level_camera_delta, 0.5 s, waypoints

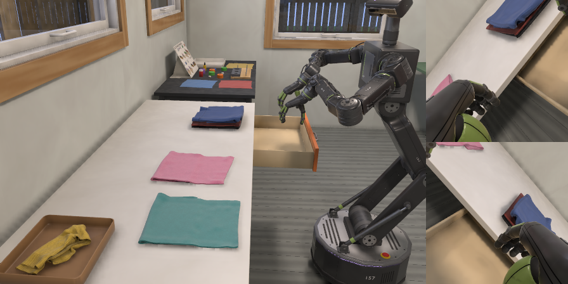R 411 596 1965, -4 100 5, -99 -3 -12, 70, tips 15 4 124, 21 89 125, 4 89 125, -12 90 122, -28 92 108. L 382 597 1728, -2 100 -7, 92 0 -39, 70, tips 15 -4 124, 21 -89 125, 4 -89 125, -12 -89 122, -27 -91 109. Base. Camera 1534, 0 38 93, 100 0 0

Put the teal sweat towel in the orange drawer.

R499498497500500496499t500500500i500500500m500500500r500500500 L501501502500498500501t500500500i500500500m500500500r500500500l500501500 B500500500
